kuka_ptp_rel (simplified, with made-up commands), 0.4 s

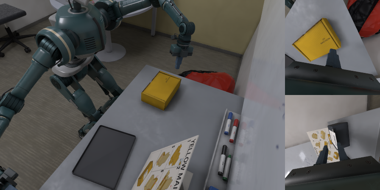R joints -22 54 56 67 113 -57 -158, 373 -729 853, 97 1 -26, -26 0 -97, 30. L joints 115 21 -123 69 129 -73 -12, 563 119 896, -1 -17 -98, 74 66 -12, 0. Torso joints 258. Base. Camera 773 -712 1531, -31 62 -72, 88 47 3

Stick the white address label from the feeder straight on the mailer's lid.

R: PTP_REL {A1 2.75, A2 0.13, A3 -3.22, A4 -1.34, A5 -0.22, A6 1.18, A7 -0.94}
L: PTP_REL {A1 -0.09, A2 -0.09, A3 0.01, A4 -0.18, A5 0.02, A6 -0.06, A7 -0.06}
